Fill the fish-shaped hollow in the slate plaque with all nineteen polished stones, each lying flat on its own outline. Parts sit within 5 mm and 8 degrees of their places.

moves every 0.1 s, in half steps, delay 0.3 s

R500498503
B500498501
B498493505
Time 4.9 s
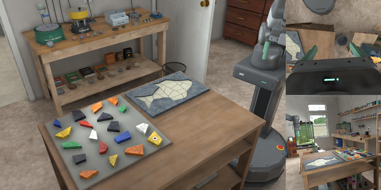C534 R628613463500600500570500428110e662520542

R499500502 B497486510
B495479515
B494472520
R499498504 B492466524
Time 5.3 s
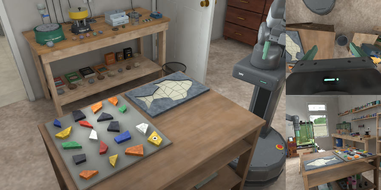C534 R628613464500600500571500430110e661520544

B491460529
B490455533
B490449536
B489445539
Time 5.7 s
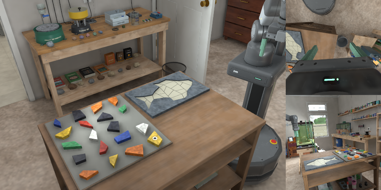C534 R629613474500600500576500435110e656520555

B488440543
B487437546
B487434547
B487432549
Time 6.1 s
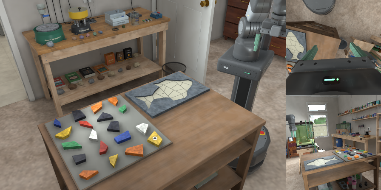C534 R628613486500600500582500443110e648520568

B486430550
B486430551
B486430550
B486430550
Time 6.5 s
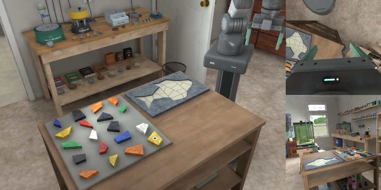C534 R625613505500600500589500455110e634520588

B487431549
B487433548
B487436546
B488439544
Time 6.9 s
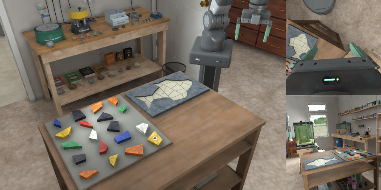C534 R619613523500600500595500470110e615520606

B489443541
B489447538
B490452534
B491458530
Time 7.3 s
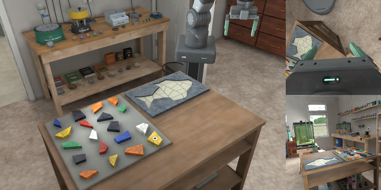C534 R610613540500600500599500484110e591520623

B492464526
B493470522
B494477517
B496484512
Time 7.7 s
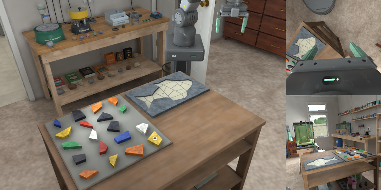C534 R604613549500600500600500493110e579520630

B498491507
B500496503
B501496502
B501492504
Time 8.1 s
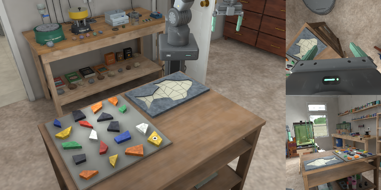C534 R601613554500600500600500498110e571520634

B502486507
B504480510
B505474512
B506469514
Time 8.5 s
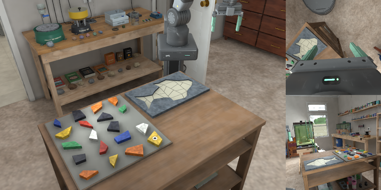C534 R599613554500600500600500499110e567520634

B507465517
B508461520
B509456522
B510451524
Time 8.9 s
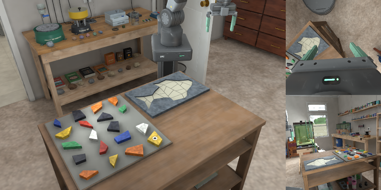C534 R592613553500600500600500503110e559520632

B511447526
B512444528
B513441529
B514438530
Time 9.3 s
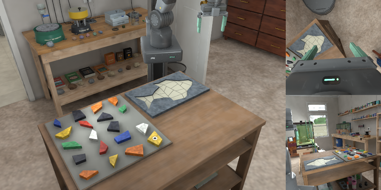C534 R579613552500600500599500511110e538520628

B514436532
B515433533
B515431534
B515429535
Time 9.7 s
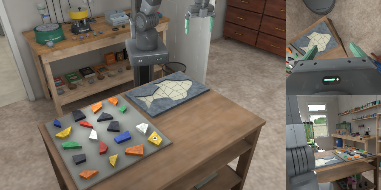C534 R565613549500600500598500518110e521520623

B516429536
B516428536
B516428536
B516428535
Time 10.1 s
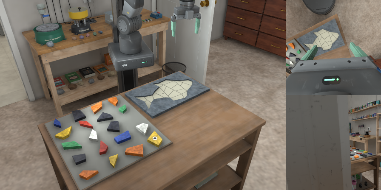C534 R547613545500600500596500529110e497520613

B516428535
B515429535
B515431535
B515433533
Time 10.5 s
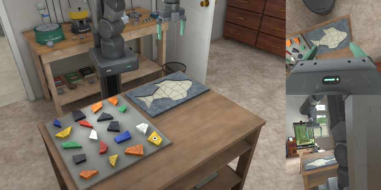C534 R527613536500600500592500540110e466520596

B515435532
B514437531
B513440530
B512444528
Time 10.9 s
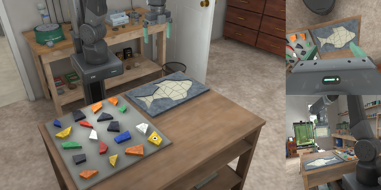C534 R513613529500600500588500548110e449520585

B511447526
B510451524
B509455522
B508460520
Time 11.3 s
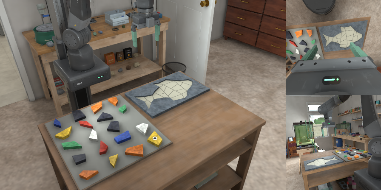C534 R501613520500600500583500556110e431520570

B507464518
B506469515
B505474513
B504480510
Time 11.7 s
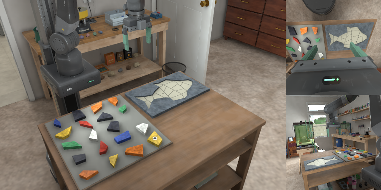C534 R491613513500600500579500561110e419520557

B503485508
B502490505
hold
hold
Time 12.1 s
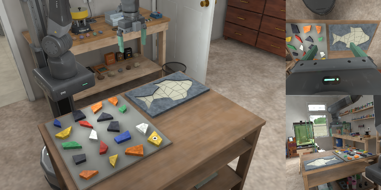C534 R486613509500600500577500564110e411520549

hold
hold
hold
R486504489500498500472
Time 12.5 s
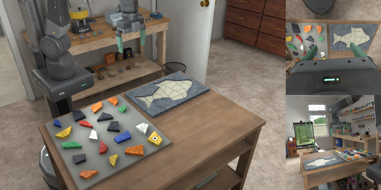C534 R486613508500600500576500564110e410520548

R471510475500494500500
R452520456500490500500
R438532442500488500500
R429544433500486500500
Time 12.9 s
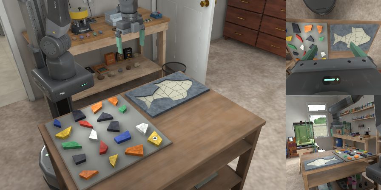C534 R483614506500600500575500566098e409519548

R425552431500484500500
R425560431500484500500
R426566430498484499500
R426572430497484501500
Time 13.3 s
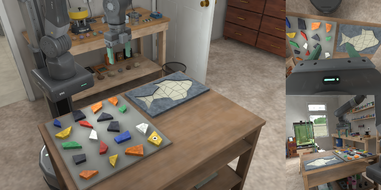C534 R469624492500600501568500574082e407519544

R425574431499484502500
R425576431500486500500
R425576429498486499500
R423572430497484501500
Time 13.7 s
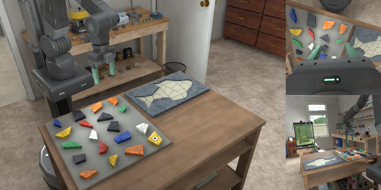C534 R453639477500600501558499581082e410522534

R426568430499484502500
R426562430499484502500
R426556430497484501500
R429546433497486501500
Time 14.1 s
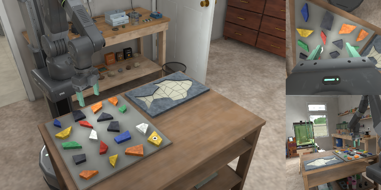C534 R439653463500600501550499587082e413526522

R434536439500486500500
R450524452500490500500
R465514469497494501500
R484506485497496501500
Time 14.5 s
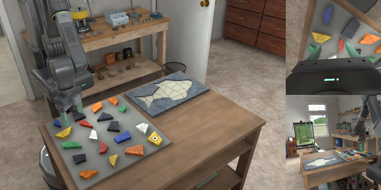C534 R423665448500600501540499592082e412533506

R495500497
hold
hold
hold
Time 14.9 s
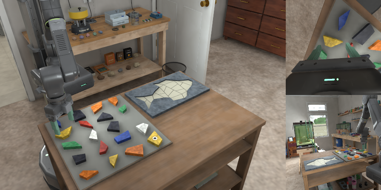C534 R417668442500600500535500594082e410536499

hold
R500498504
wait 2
R501498503
hold
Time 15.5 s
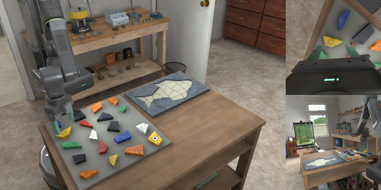C534 R417668442500600500535500593082e410536499

R501500503
R500512504
R500524504
R501528503
R499524502
R499520502
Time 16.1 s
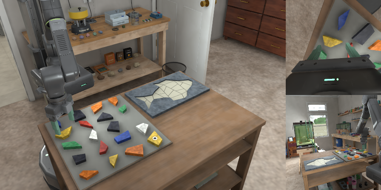C534 R417669443500600500535500593082e410537498

R499516502
hold
hold
hold
